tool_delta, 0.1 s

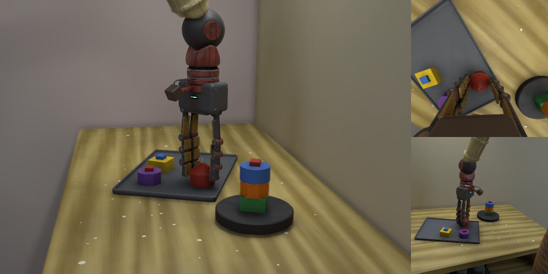R -5 327 997, 0 100 0, 76 0 -65, 50. Camera 1228, 0 25 97, 100 0 0

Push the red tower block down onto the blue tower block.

R496511478500500500491
